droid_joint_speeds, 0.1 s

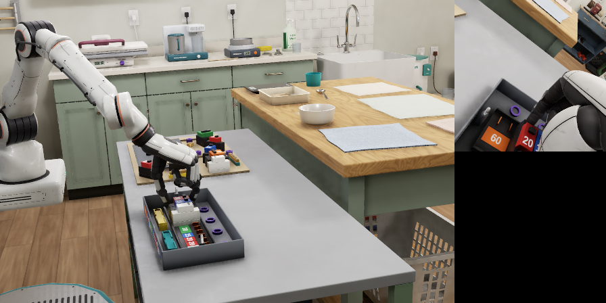R joints 58 32 87 30 58 -101, 518 -477 69, 2 2 -100, 100 2 2, 28, tips 21 32 177, 21 102 178, 9 62 103, -14 56 88, -31 56 80. Torso joints 405. Base. Camera 334 -1938 605, 21 94 -27, 97 -23 -5

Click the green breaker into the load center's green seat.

[-0.01, -0.08, -0.04, -0.10, 0.09, 0.09, 0.78, -0.002, -0.011, -0.001, 0.001, 0.014, 0.000, 0.003, -0.005, 0.018, 0.000, 0.000, 0.000, 0.000, 0.000, 0.000, 0.001, 0.000, 0.000, 0.00]
